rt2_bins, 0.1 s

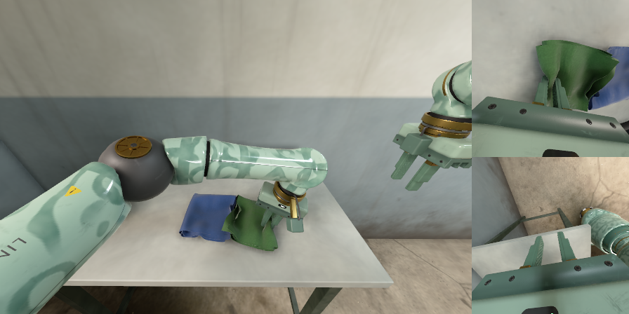R 513 -400 1003, 1 -1 -100, -100 0 -1, 29. L 503 -91 855, 8 22 -97, 31 92 23, 11. Base. Head 0 32. Camera 226 -1 1243, 85 0 -52, 0 -100 0

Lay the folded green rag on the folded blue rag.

0 128 128 128 128 128 128 187 128 129 128 128 128 128 237 128 128 128 128 128
